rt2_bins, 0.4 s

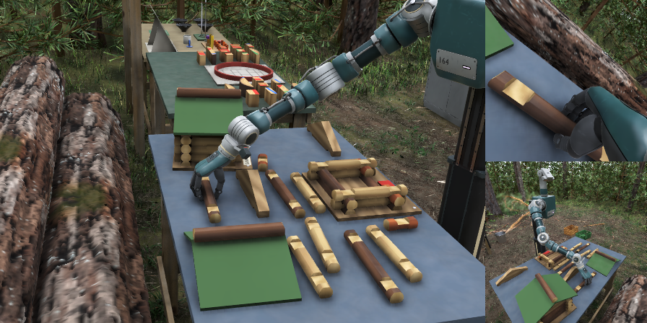R 667 -322 18, 0 0 -100, 96 -27 0, 28, tips 16 25 124, 21 68 125, 4 67 126, -13 67 122, -28 64 109. Base. Camera 1328 998 789, -46 -79 -41, -87 49 4

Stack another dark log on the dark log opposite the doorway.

0 123 132 165 128 128 128 222 128 128 128 128 127 128 128 127 128 129 127 128 129 127 128 128 128 128
